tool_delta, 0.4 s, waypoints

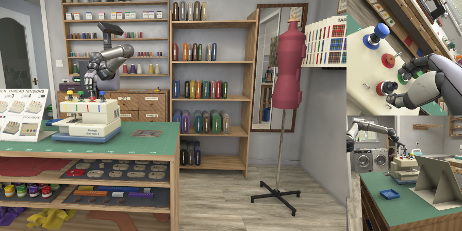R -454 125 1283, 0 100 0, -15 0 -99, 39, tips 12 13 105, 20 65 106, 5 65 105, -9 34 56. Base. Camera 388, 0 21 98, 100 0 0

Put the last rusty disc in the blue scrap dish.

R518540471500500500499t500499500i500500500m500500500r500500499 B500500500
